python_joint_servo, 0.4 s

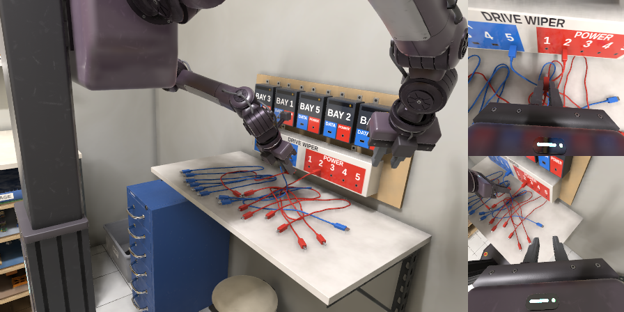R joints 40 100 -61 109 -35 20 63, 453 -395 238, 43 43 -79, 71 -71 0, 27. L joints 50 13 -85 84 -30 -68 113, 531 -60 94, 64 -1 -77, -2 -100 0, 11. Torso joints 860. Base. Camera -198 -737 453, 58 75 -31, 80 -59 5
right.servo_j([0.702, 1.744, -1.063, 1.911, -0.616, 0.350, 1.096])
right.gripper.move(0.027)
left.servo_j([0.866, 0.221, -1.487, 1.459, -0.522, -1.192, 1.971])
left.gripper.move(0.011)
torso.move(0.860)
base.move(0.000, 0.000, 0.000)

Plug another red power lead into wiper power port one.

left.servo_j([0.867, 0.207, -1.490, 1.440, -0.509, -1.203, 1.975])
left.gripper.move(0.000)
